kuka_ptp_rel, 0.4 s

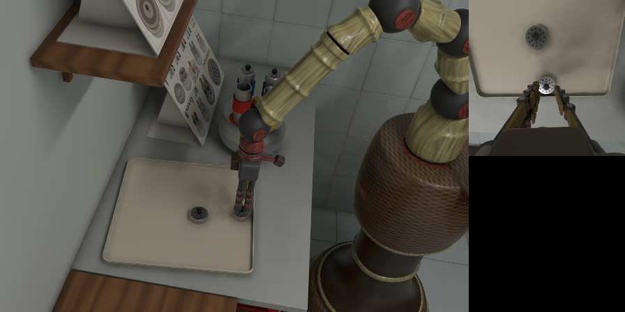R joints -8 22 37 83 0 38 17, 615 86 73, 0 0 -100, -16 -99 0, 34. Torso joints 251. Camera 883 1023 1168, -17 -70 -69, -98 15 9

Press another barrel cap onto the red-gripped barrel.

PTP_REL {A1 -0.06, A2 1.17, A3 0.39, A4 -0.54, A5 -0.06, A6 -0.92, A7 0.10}
GRIP(25.9)
